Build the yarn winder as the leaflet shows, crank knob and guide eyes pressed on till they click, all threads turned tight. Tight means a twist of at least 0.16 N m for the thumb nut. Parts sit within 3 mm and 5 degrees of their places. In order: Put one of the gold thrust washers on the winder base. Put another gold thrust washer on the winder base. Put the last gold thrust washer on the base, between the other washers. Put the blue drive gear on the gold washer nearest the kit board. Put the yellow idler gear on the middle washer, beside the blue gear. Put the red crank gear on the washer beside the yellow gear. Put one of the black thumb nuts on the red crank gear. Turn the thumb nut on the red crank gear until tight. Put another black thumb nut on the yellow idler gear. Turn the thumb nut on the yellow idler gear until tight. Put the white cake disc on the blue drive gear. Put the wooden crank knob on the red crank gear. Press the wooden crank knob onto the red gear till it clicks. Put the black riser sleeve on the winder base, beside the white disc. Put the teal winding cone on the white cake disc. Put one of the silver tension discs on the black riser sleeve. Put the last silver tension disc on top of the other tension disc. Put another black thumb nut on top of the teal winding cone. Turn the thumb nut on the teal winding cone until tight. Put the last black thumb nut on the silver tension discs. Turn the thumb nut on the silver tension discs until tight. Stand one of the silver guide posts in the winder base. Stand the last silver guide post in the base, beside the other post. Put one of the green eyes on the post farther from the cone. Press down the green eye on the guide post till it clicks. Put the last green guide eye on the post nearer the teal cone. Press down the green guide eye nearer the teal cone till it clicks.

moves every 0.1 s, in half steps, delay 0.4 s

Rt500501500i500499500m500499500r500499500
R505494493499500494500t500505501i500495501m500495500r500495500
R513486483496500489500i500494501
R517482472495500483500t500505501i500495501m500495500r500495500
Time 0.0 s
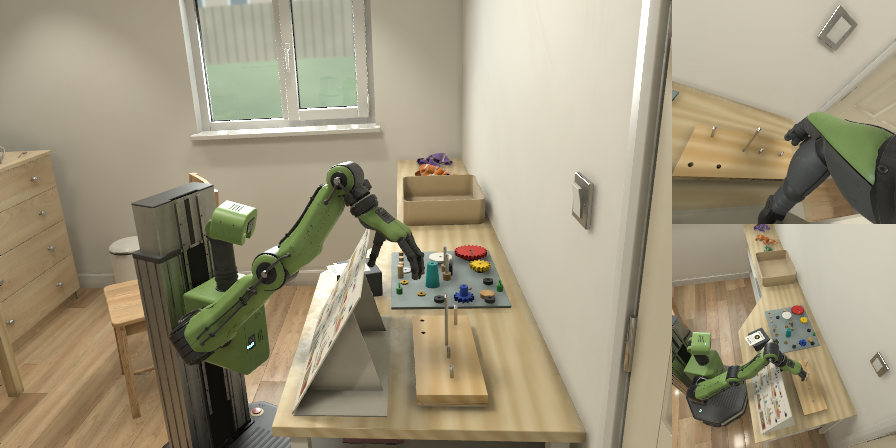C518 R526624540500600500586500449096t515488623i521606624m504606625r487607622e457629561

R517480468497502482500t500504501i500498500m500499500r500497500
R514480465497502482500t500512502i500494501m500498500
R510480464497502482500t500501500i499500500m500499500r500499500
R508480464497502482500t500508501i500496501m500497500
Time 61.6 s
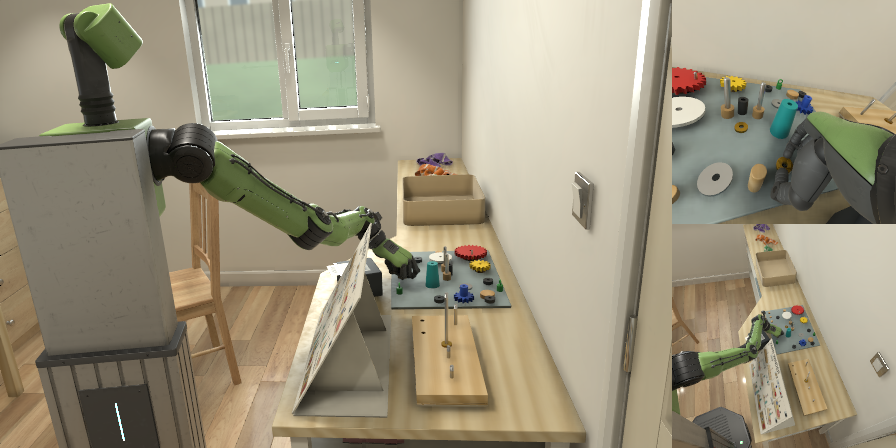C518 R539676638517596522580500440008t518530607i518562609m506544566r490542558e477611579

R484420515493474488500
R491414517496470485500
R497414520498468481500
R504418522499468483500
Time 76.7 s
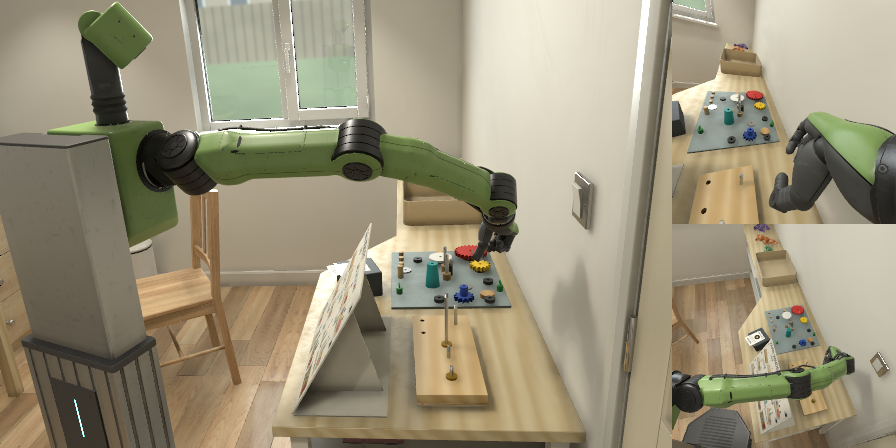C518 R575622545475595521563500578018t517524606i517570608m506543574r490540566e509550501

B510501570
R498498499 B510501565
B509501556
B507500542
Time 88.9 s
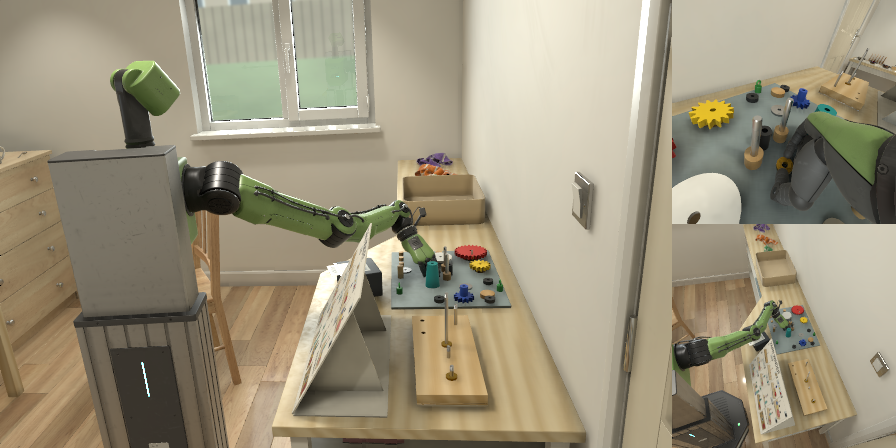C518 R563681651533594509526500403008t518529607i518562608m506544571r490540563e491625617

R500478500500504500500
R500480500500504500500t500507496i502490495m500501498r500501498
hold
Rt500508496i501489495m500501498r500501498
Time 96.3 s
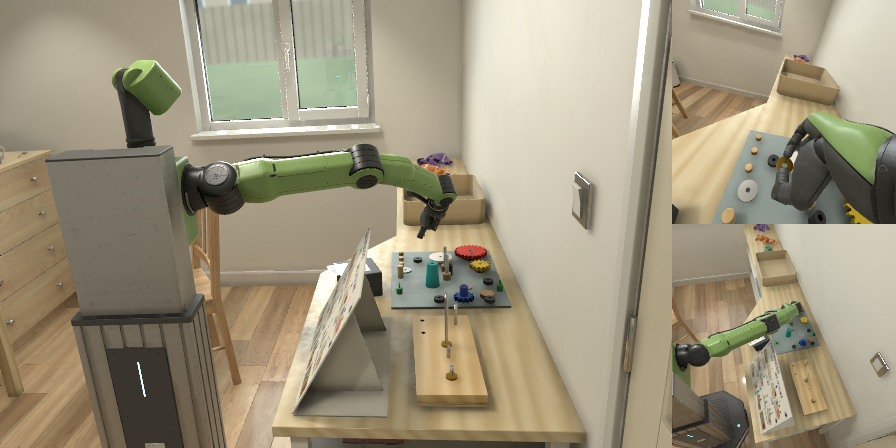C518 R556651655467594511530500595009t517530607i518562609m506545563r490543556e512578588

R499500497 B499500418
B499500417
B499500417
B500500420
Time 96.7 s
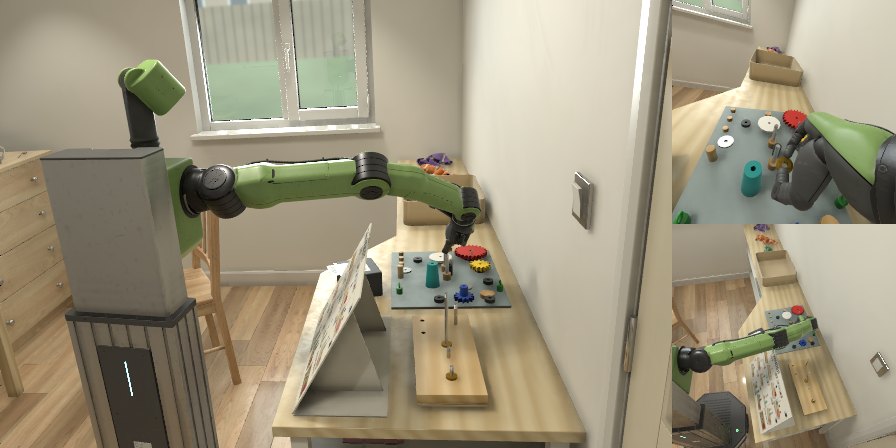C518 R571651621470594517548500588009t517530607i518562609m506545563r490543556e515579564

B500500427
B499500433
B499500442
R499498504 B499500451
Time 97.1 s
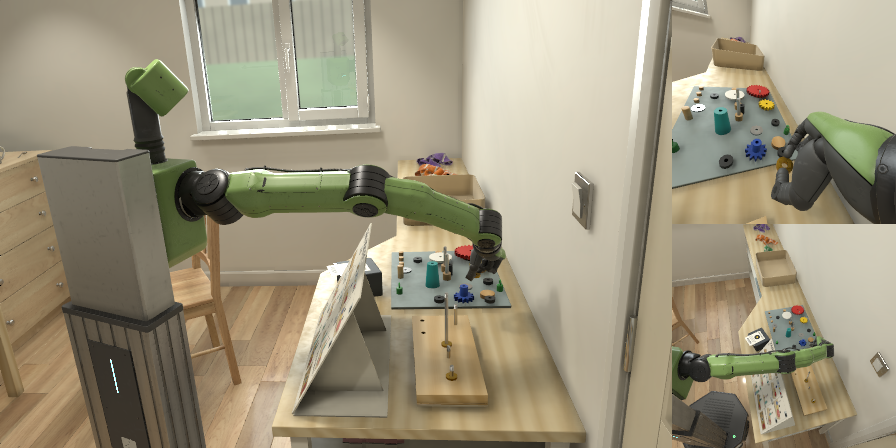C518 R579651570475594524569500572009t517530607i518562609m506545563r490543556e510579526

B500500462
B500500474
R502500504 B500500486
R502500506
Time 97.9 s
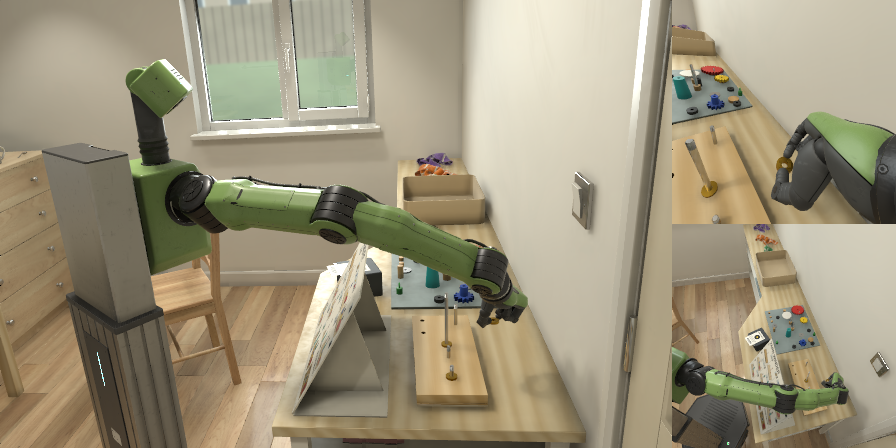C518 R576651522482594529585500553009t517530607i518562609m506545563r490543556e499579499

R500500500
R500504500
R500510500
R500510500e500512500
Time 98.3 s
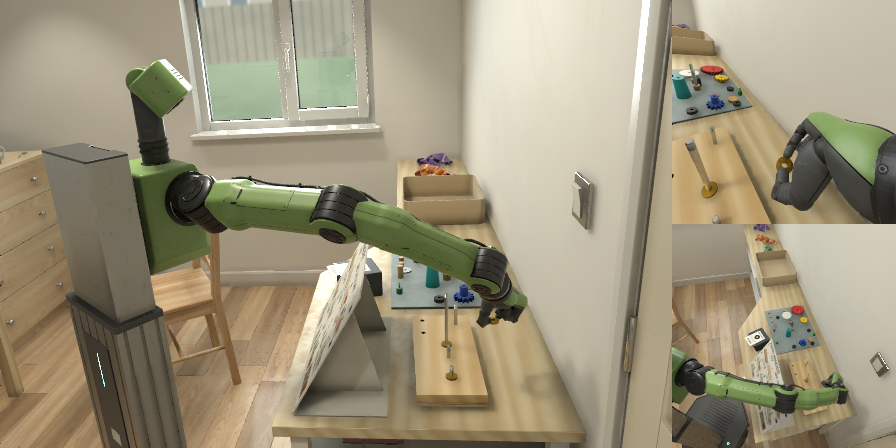C518 R576651522482594529585500553009t517530607i518562609m506545563r490543556e499578499

hold
hold
R500498502
hold
hold
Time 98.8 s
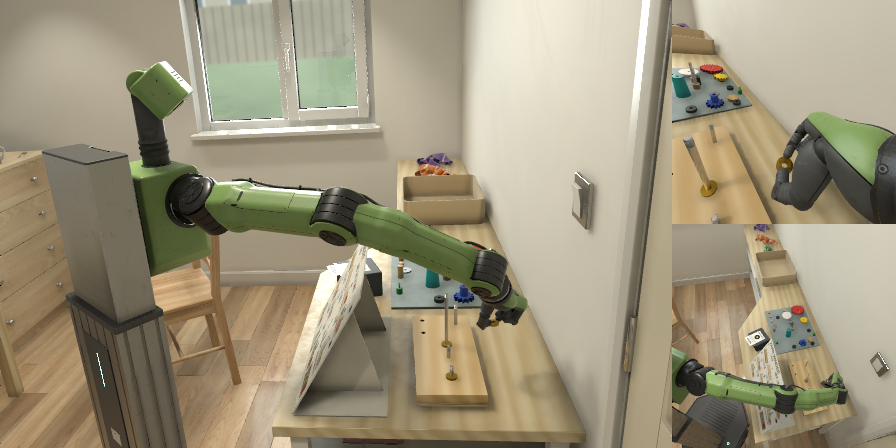C518 R576653522482594529585500553009t517530607i518562609m506545563r490543556e499580499

R482512503500490500500
R462524505500478502500
R447534506502470502500
R443534506502468502500
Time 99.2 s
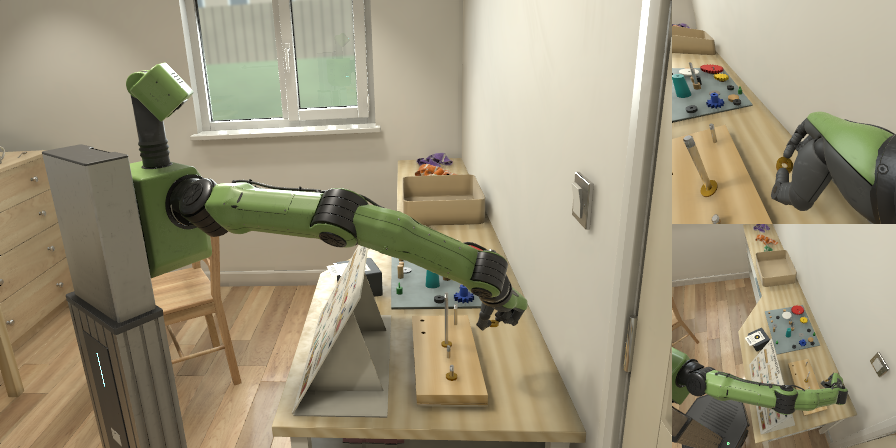C518 R576653523482594529585500553009t517530607i518562609m506545563r490543556e499580500

R443534508502470502500
R447532508502474502500
R455526507502480502500
R465520507502484502500
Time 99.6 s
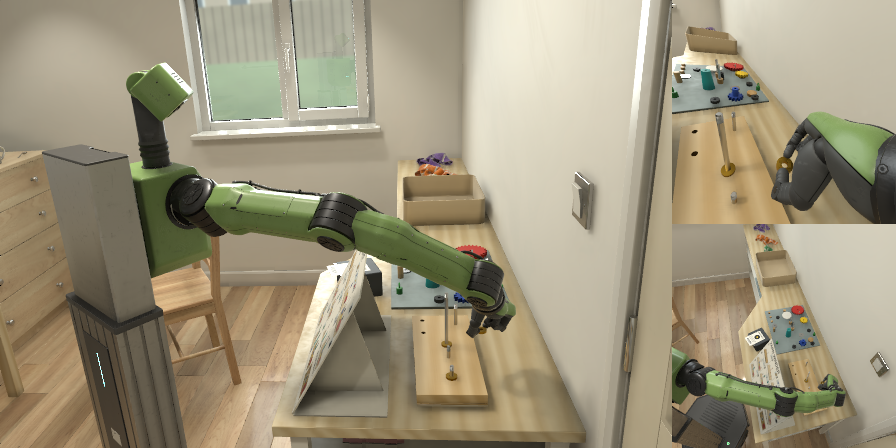C518 R568658523477594527576500565009t517530607i518562609m506545563r490543556e498582498

R480512504
hold
hold
hold
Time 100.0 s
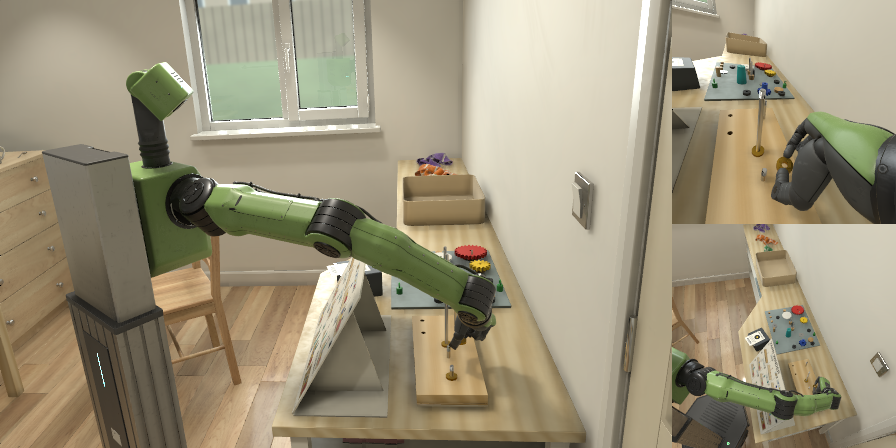C518 R557665525471593523563500578009t517530607i518562609m506545563r490543556e497584496

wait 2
R498500504500496500500
R494500506500492500500
R489502507500490502500
R489502507500490502500
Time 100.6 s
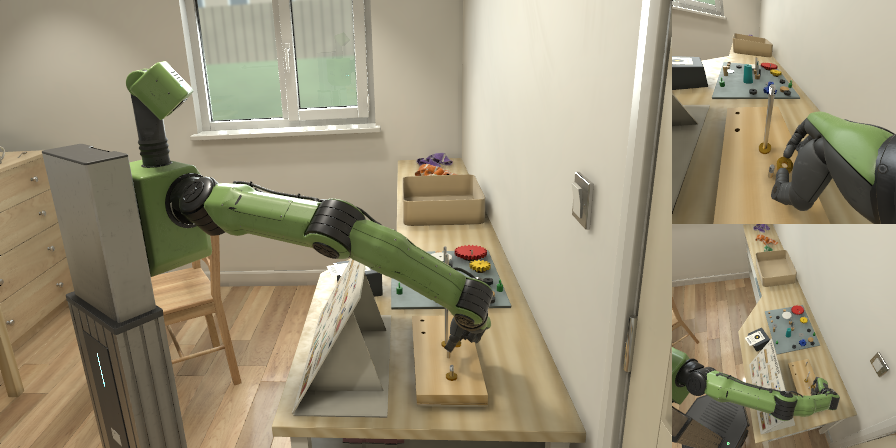C518 R556665525470593523562500579009t517530607i518562609m506545563r490543556e497584496

R489502507500492500500
R491500507500492500500
R490502505498494500500
R494504506498494500500
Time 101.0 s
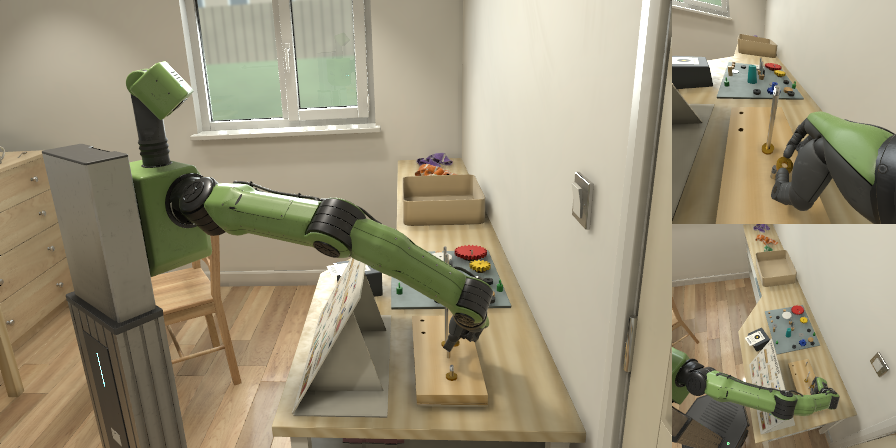C518 R555665526469593522558500581009t517530607i518562609m506545563r490543556e497584496

R496504504500498500500
R498508502500502500500
R500506500500506500500
R500506500
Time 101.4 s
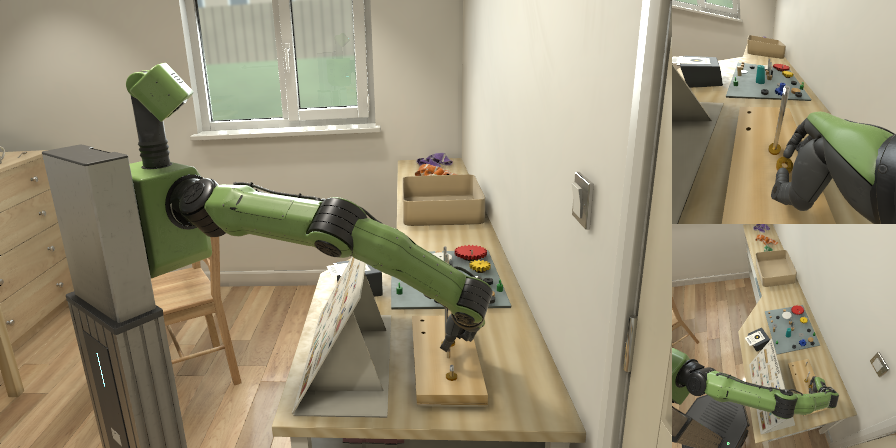C518 R553666527468593520554501584009t517530607i518562609m506545563r490543556e497584497

R500504500500504500500
R500504500
R500504500500504500500
R500506500500504500500
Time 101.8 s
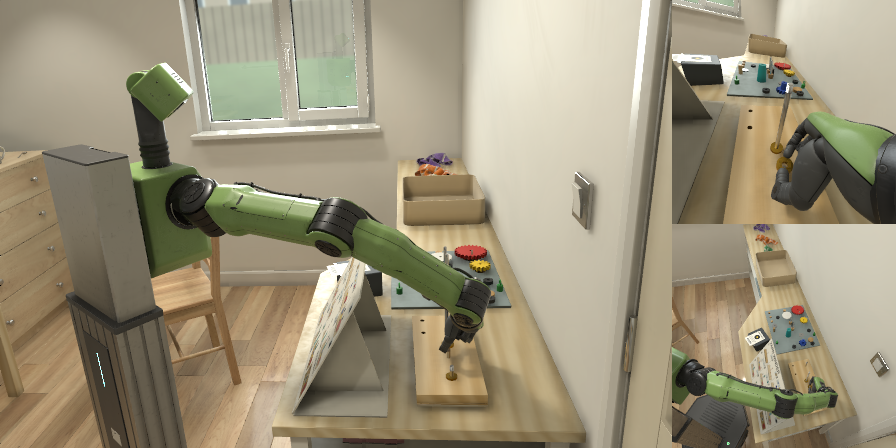C518 R553667527468593519554501584009t517530607i518562609m506545563r490543556e497584497

R500508500500504500500
R498508502500506500500
R498508502
R500506500500504500500
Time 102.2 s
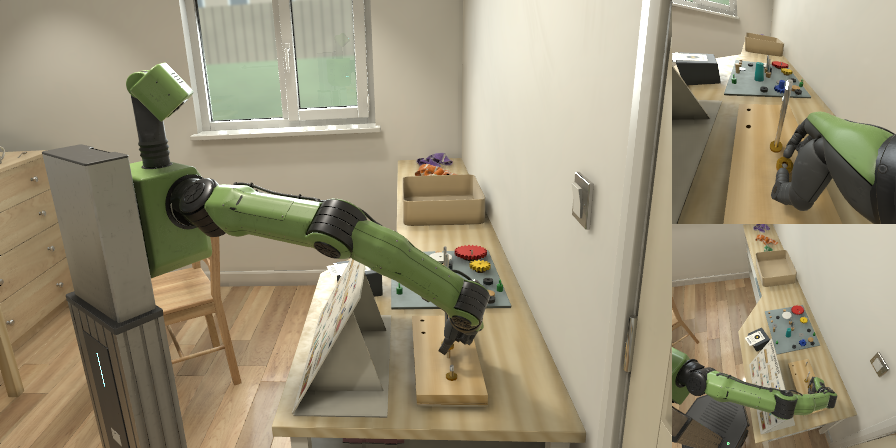C518 R553668527468593520556501583009t517530607i518562609m506545563r490543556e497584496

R500504500
R500504502500504500500
R500506502500504500500
R500508500500506500500
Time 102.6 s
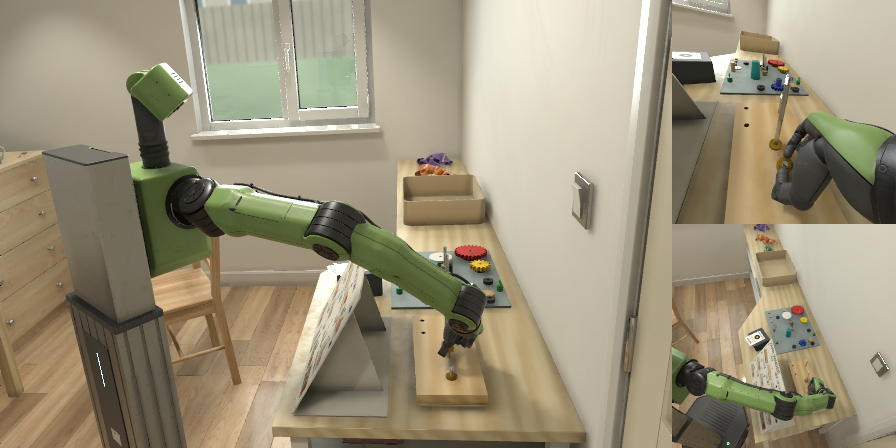C518 R552670527469593521559501581009t517530607i518562609m506545563r490543556e497585496

R500510500500508500500
R500512500500508500500
R500512500500508500500
R500512502500506500500t502509495
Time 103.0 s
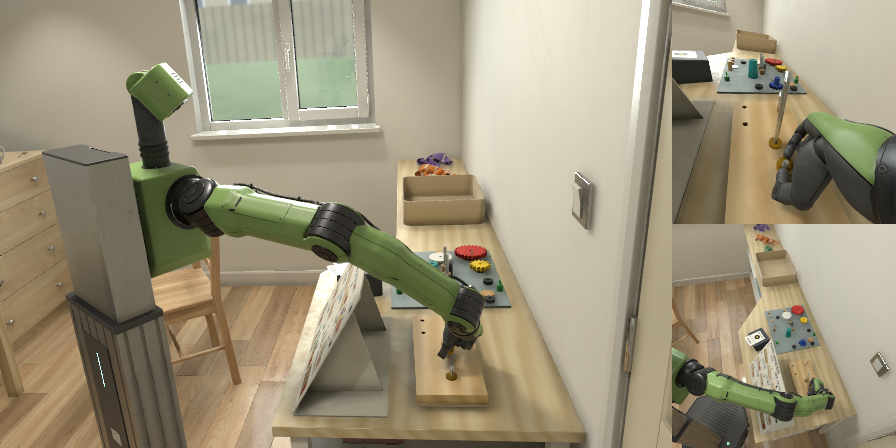C518 R553671527470593522561501579009t517530607i518562609m506545563r490543556e496586495

R500506502500504500500
hold
hold
R498500502t500505498i501494498
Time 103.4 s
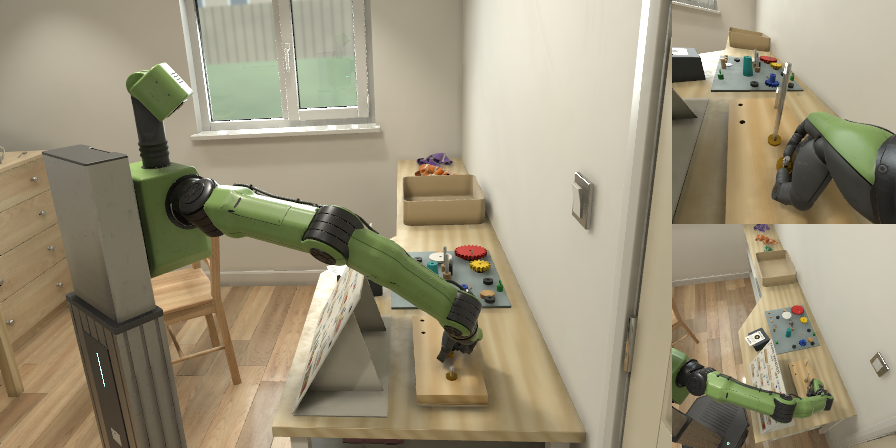C518 R553673527471593524565501576009t517530607i518562609m506545563r490543556e495587494

Rt499500500i500500501
Rt500498500i500502500
Rt500497500i500503499
Rt500495500i499505499m500500501
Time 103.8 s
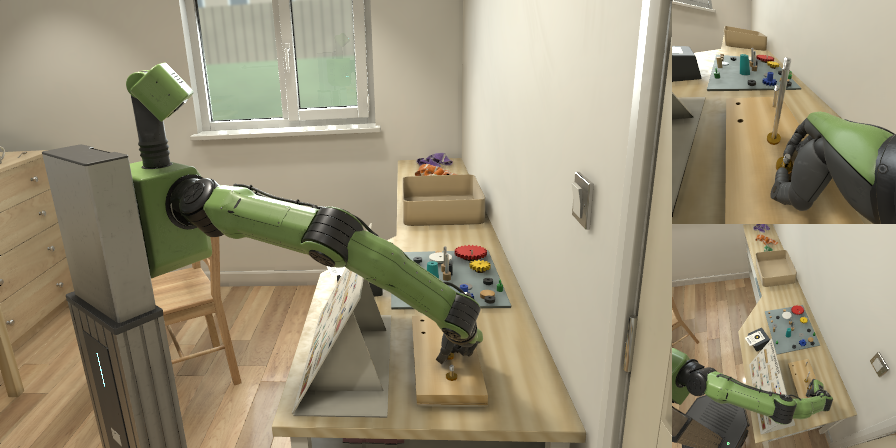C518 R553674527471593524567501574009t518530607i518562609m506545563r490543556e495587494

Rt500495500i499507500m500499505r500498504
Ri499505500m500500506r500497506
Rm500500506r500498507
Rm500500506r500500505
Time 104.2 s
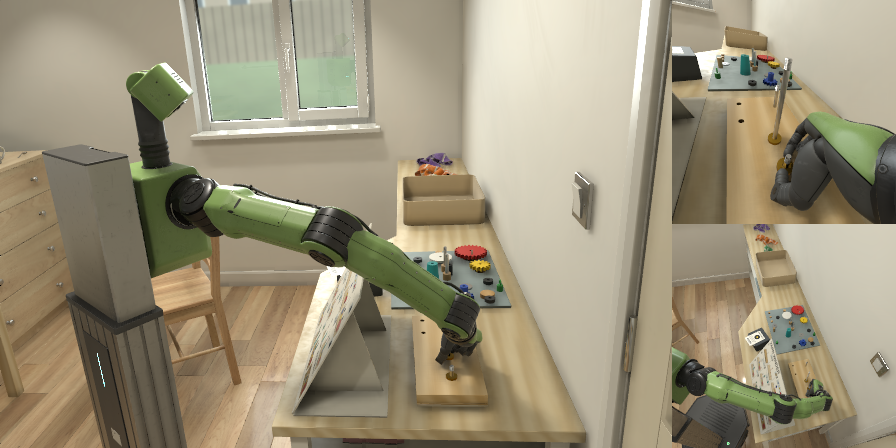C518 R552674528471593524567501575012t517527607i518564608m506545563r490543556e495587494

Rt499501499i500500499m500499505r500500504
R500490500500494500500
R500472500500482500500m500500502
R506458496500480500500
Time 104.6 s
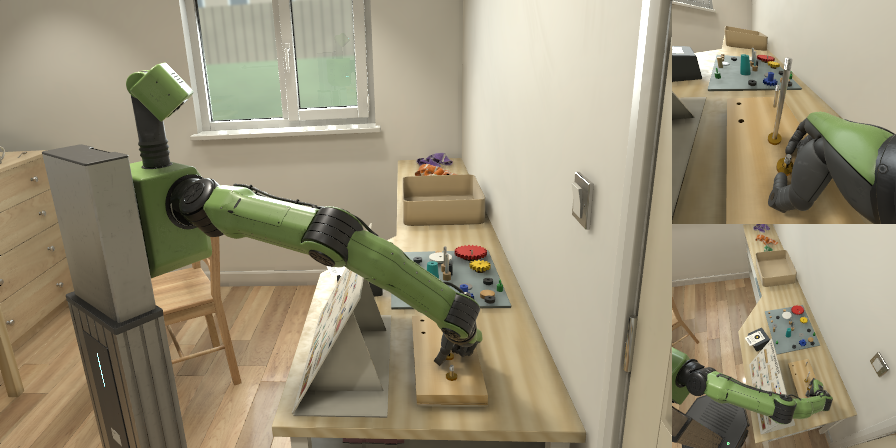C518 R552674528471593524567501575019t518523607i517570608m506544569r490540562e495587494

R515452487498486500500
R524458474498500500500
R533468462500518500500
R537478455502532500500
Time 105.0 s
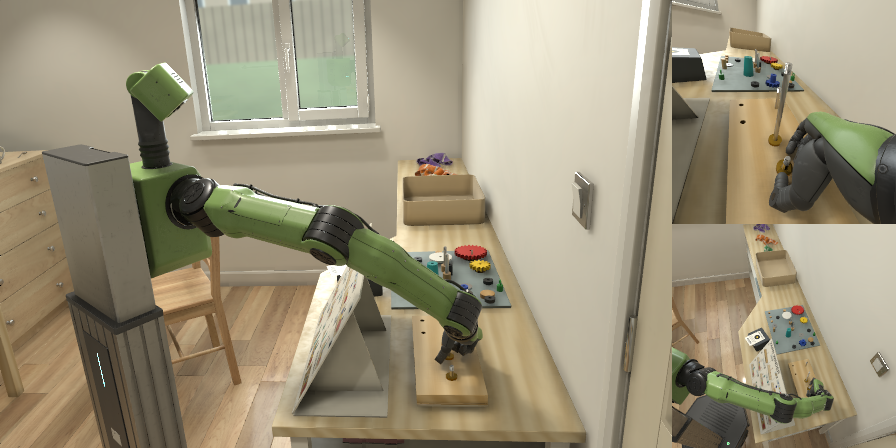C518 R553671527469593522561501579018t517524606i517570607m506543574r490540566e496585496

R538482451502538502500
R536484453502538502500
R536482453504538500500
R536482453504536500500
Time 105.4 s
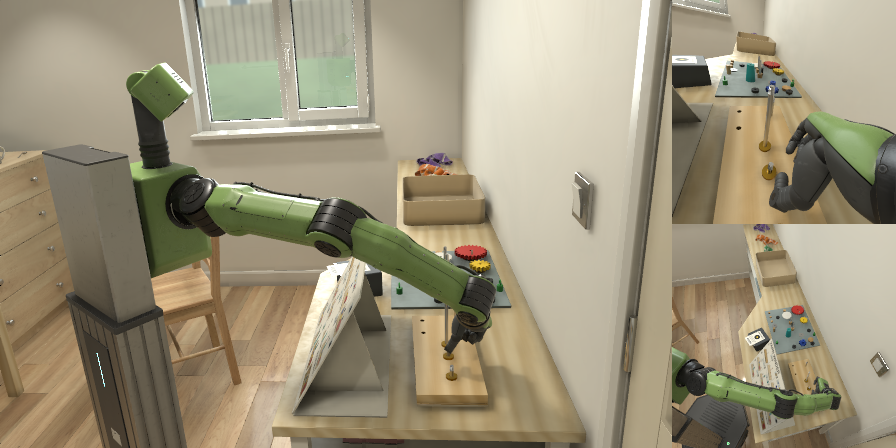C518 R557664523470593522562502579018t517524606i517570607m506544574r490540566e497584496

R534482452504536500500
R531484456504534500500
R527486460502532500500
R518490471502522500500
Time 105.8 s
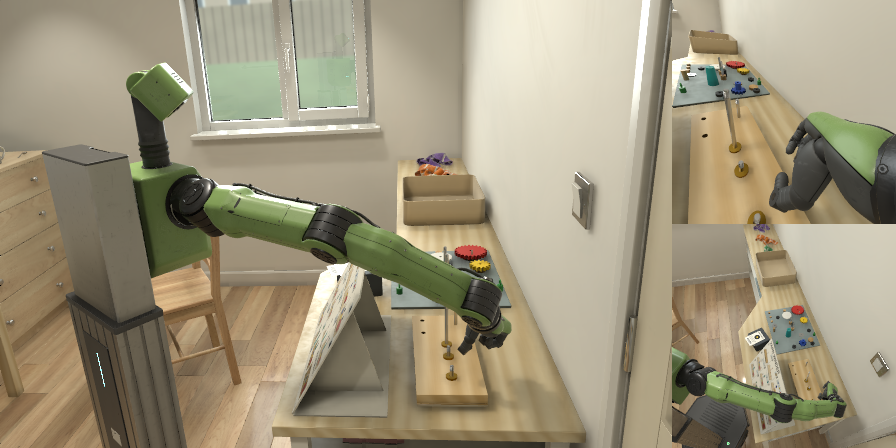C518 R566660512477592533582501557018t517524606i517570607m506544574r490540566e495587493

R509494487
hold
hold
hold
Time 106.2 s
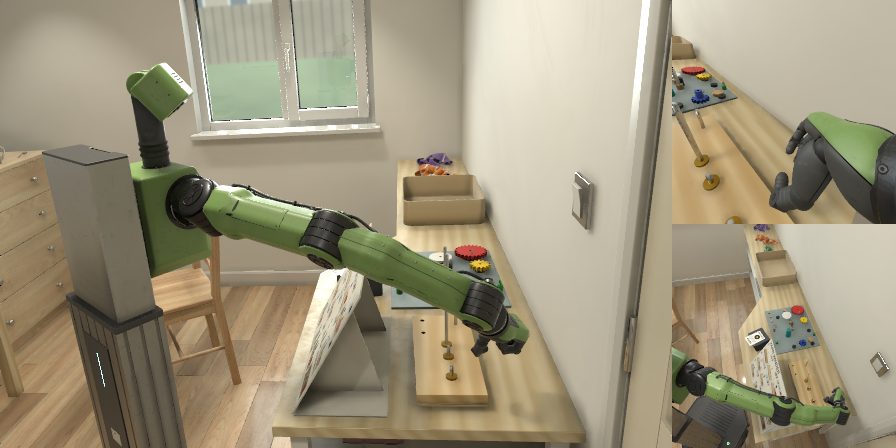C518 R572657503484591539593500537018t517524606i517570607m506544574r490540566e494588492

B500500503
B500500513
B500500528
R502500504 B500500544
R501500506 B500500557
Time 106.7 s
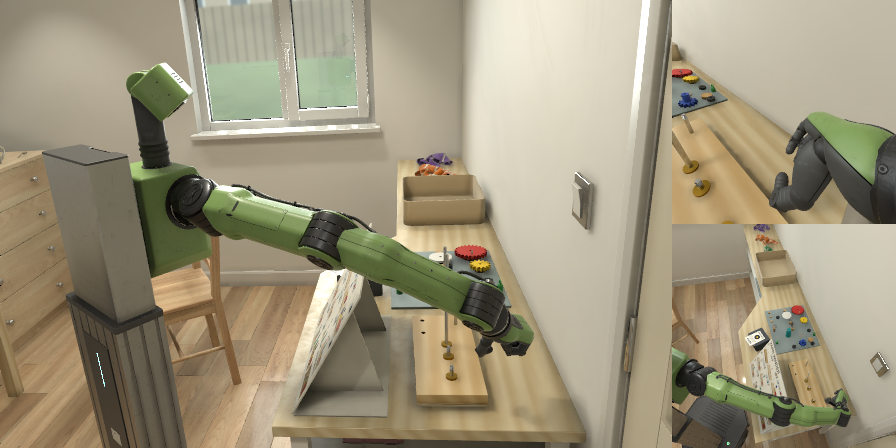C518 R573656502485590540594500535018t517524606i517570607m506544574r490540566e494588492

B500500566
R499498504 B500500574
B500500577
B500500577
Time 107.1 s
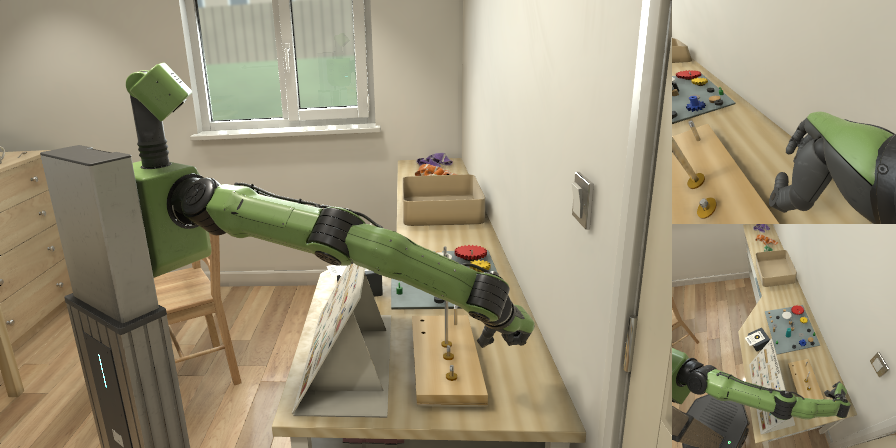C518 R577656515483590539591500541018t517524606i517570607m506544574r490540566e498588500

B500500574
B500500568
B500500559
B500500547
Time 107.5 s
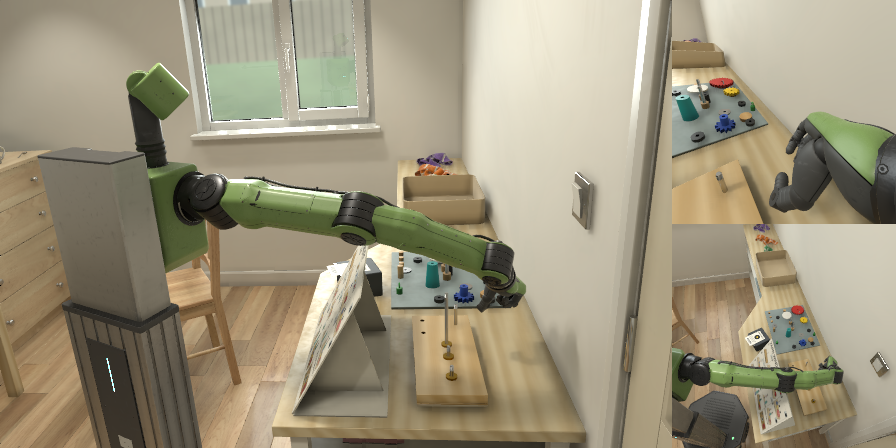C518 R582656556475590535581500559018t517524606i517570607m506544574r490540566e509588524

R499500497 B500500534
R500500496 B500500519
hold
R502500494500502500500
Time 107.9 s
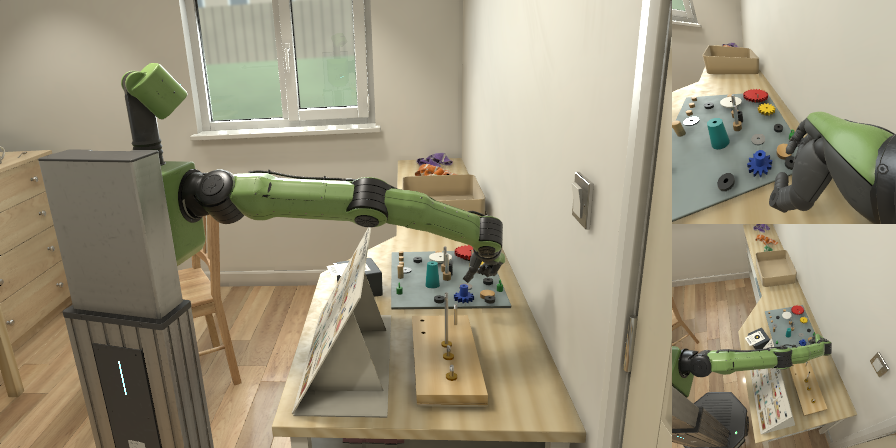C518 R579656595469590529568500574018t517524606i517570607m506544574r490540566e514588549

hold
hold
hold
hold
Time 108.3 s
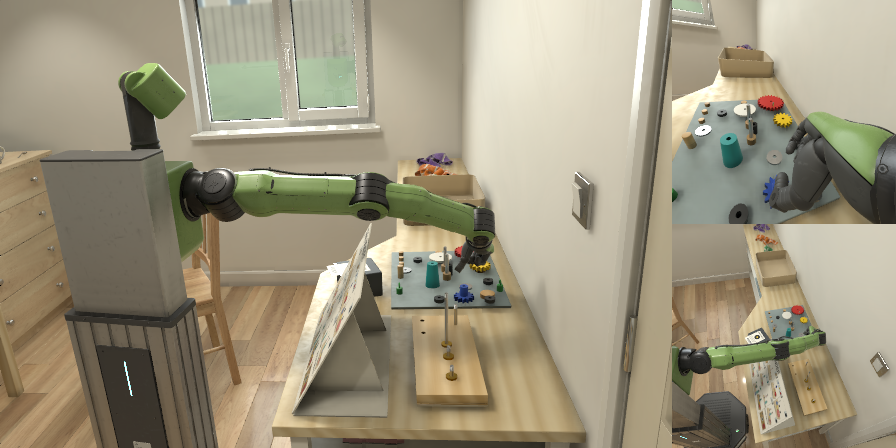C518 R577656607467591527563500578018t517524606i517570607m506544574r490540566e514588558

Rt501498504i500504506m500500504
Rt501489514i501515515m499504522
Rt501476517i503527516m498527543
Rt499470512i504526510m498552544
Rt500475503i506518502m500555526
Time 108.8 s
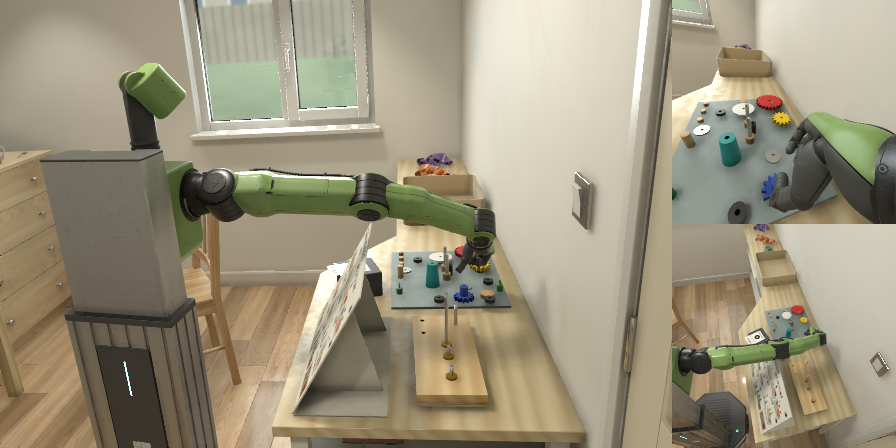C518 R577656606467591527563500577018t517524606i517570607m506544574r490540566e514588557

Rt498487499i504508499m502535506
Rt498495499i503503499m502517500
hold
hold
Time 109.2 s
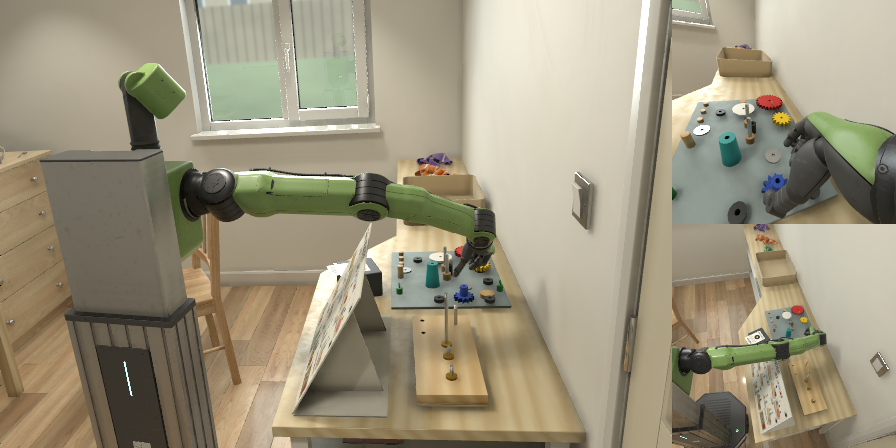C518 R577656606467591527563500577079t517496624i520601625m504580623r490540566e514588557

hold
R501502498500502500500t500504501i500496500m500496500
R501506498500504500500t500511501i500489500m500488499
R502510497500504500500t500513501i500490500m500488500
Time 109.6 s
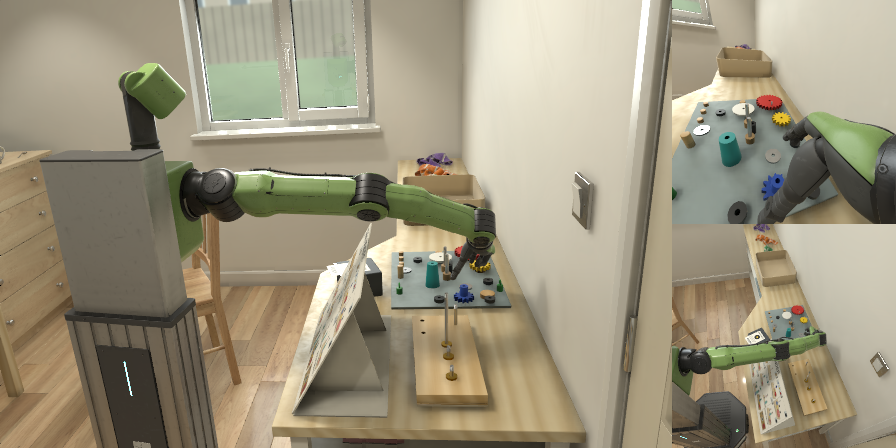C518 R577656606467591527563500577096t515488623i524604625m506606625r490540566e514588557

R502510497500504500500t500513500i500494499m500488500
R502510497500506500500t500512500i500492499m500487500
R502510497500506500500t500513500i500490500m500488500
R502510497500506500500t500513500i500489500m500488500
R502510497500506500500t500511500i500488500m500488500
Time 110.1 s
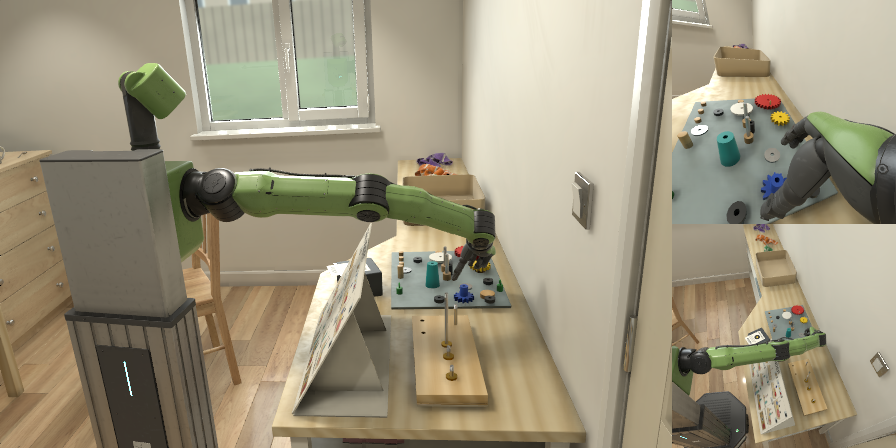C518 R578658606468591528565500576079t515500624i524592626m506595625r490540566e514589557

R502510497500506500500t500505500i500492500m500493500
R502510497t500503500i500498500m500498500
R502508497500504500500t500501500i500497500m500497500
R502508497500504500500t500503500i500496500
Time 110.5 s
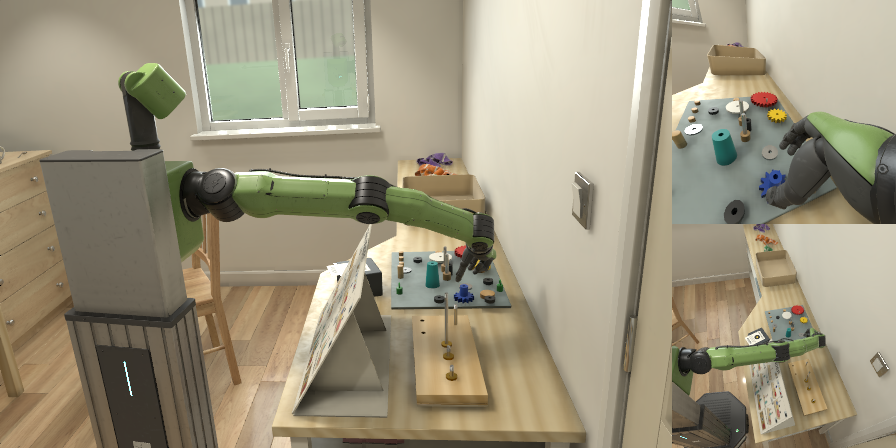C518 R578660605469590529568500573050t515515624i524581626m506580625r490540566e514590556

R501508498500504500500t500504499i500496499
R501508498500504500500t501512498i500494499m500495499r500500497
R501506498500504500500t500502500i500498500m500499500r500501500
R502506497500504500500t500506499i500496500m500496499r500500499
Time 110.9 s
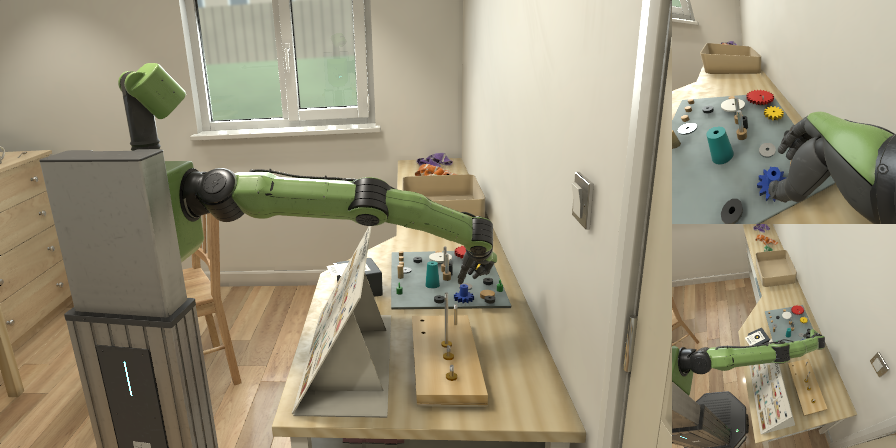C518 R579662605470591530570500571041t515519624i524575626m506574625r490540566e514590555

R501506498500504500500t499495501i500502500m500502500r500500502
R501506498500504500500
R500504500m500503501
hold
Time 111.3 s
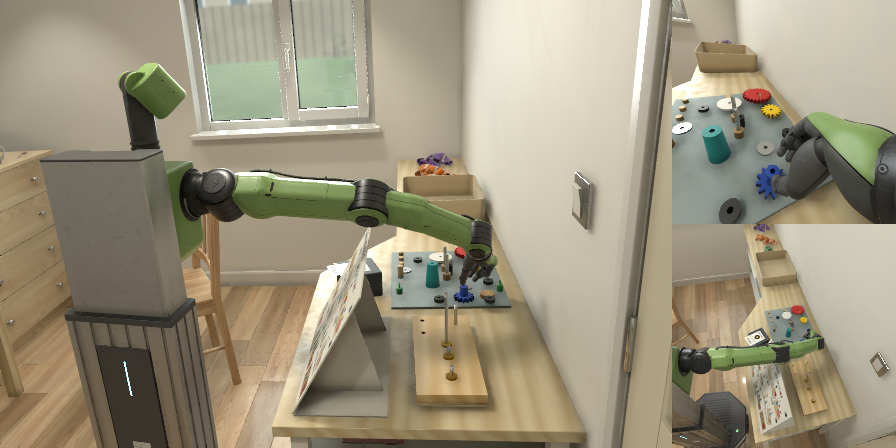C518 R579663604471590531572500569027t516527623i524569625m506569625r490540564e514591555

hold
hold
R497510505500504500500
R495520511500506500500
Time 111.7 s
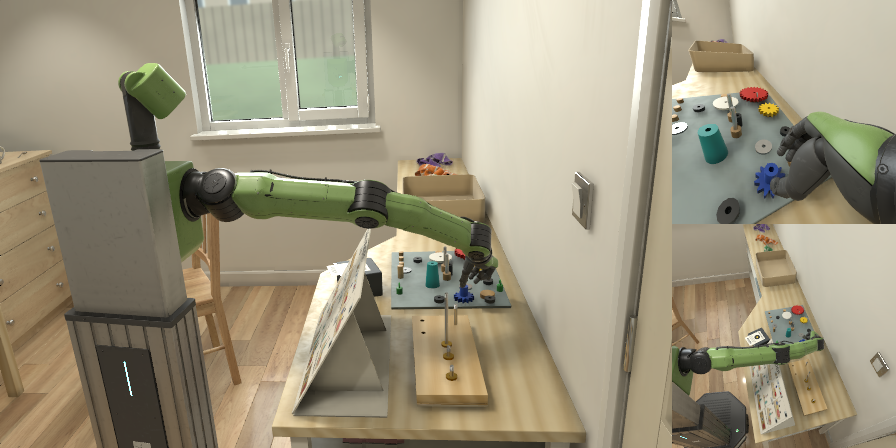C518 R580664604471590532574500567033t515523624i524571625m506571625r490540566e513591554

R492526511498508499500
R492522511500506500500
R492518509500506500500
R493514507
hold
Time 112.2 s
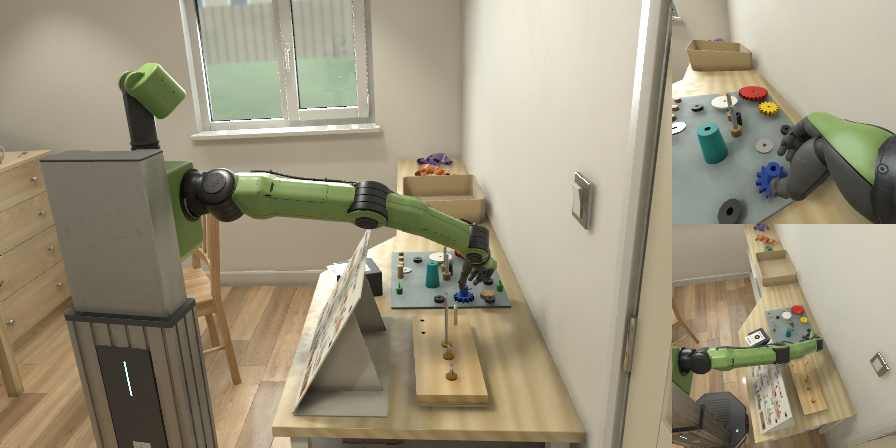C518 R579666605472590532576500565034t515523624i524571625m506572625r490540566e513592554

hold
R500500500
Rt500506500i500496500m500495500
hold
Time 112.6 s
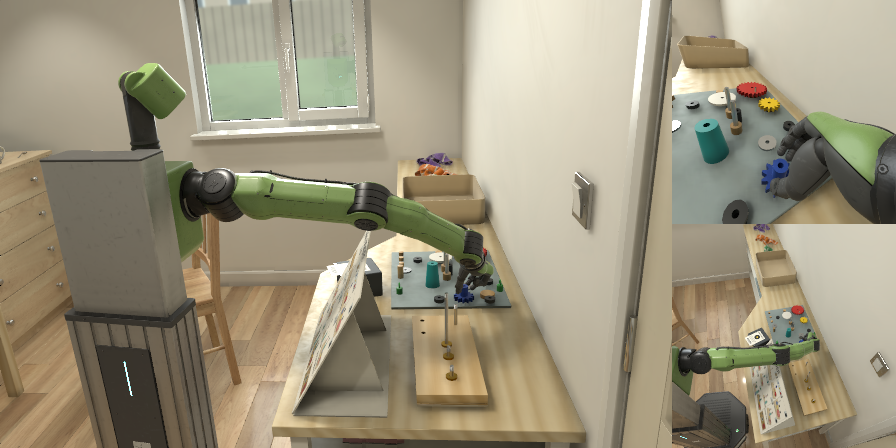C518 R577670607473591533578500562034t515523624i524571625m506572625r490540566e513592553

Rm500495500
Rt500504500i500496500m500495500
Rt500504500m500495500
Rt500504500i500496500m500495500
Rt500504500i500496500m500495500
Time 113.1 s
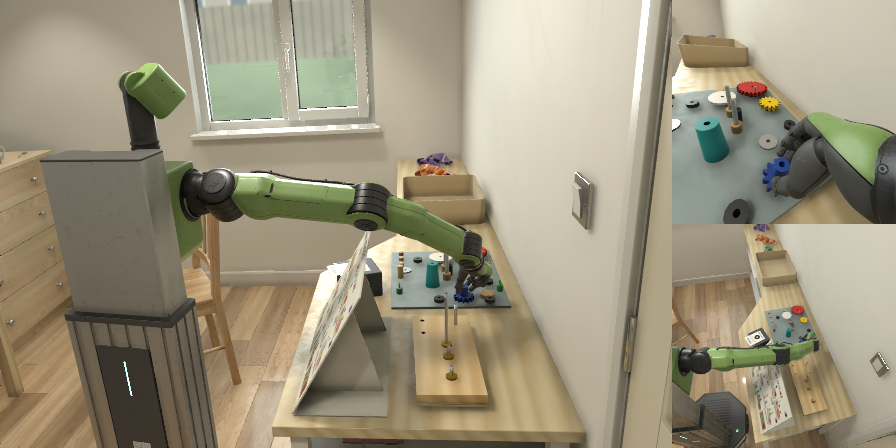C518 R577671607474591533578500562025t515527624i524567625m506567625r490540566e513592553

Rt500499500m500499500
Rt500501499i500501500m500498499
Rt501510497i499498499m500495498r500500499
Rt502519494i499494498m500492496r500500497
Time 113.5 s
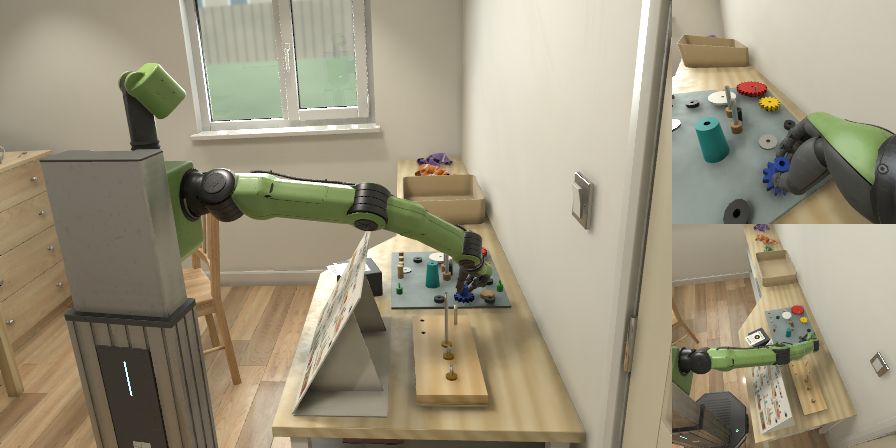C518 R577671607474591533578500562017t515531625i524564625m506563626r490540566e513592553

Rt502523492i499490497m500489495
R500496500t502521493r500500497
R500490500500496500500t502520493m499489495r500500497
R500480500500492500500t501513496i499494498m499492496
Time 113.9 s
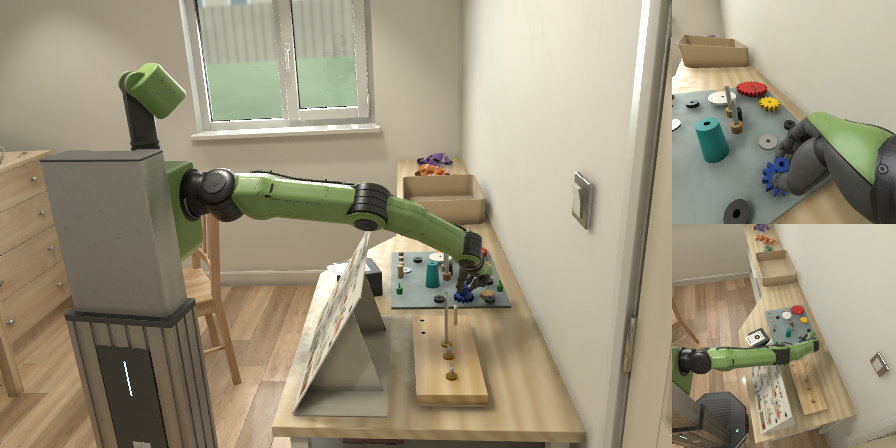C518 R577671607474591533578500562016t515531624i523563625m506561626r490540566e513592553

R502472501500488500500r500500497
R499474502500488500500m500492497
Rr500501497
hold
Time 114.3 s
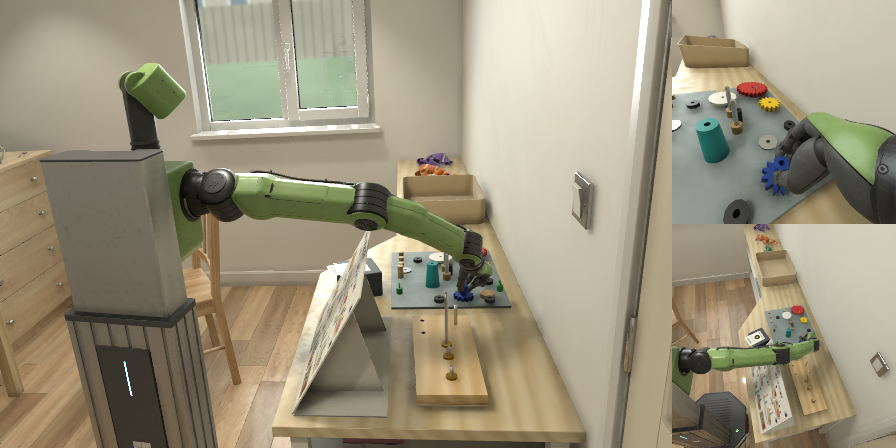C518 R577670607473591533578500563014t515533624i524562625m507561626r490540562e513592553

R500500500
Rr500501498
R502488501500498500500
R505468503500492500500
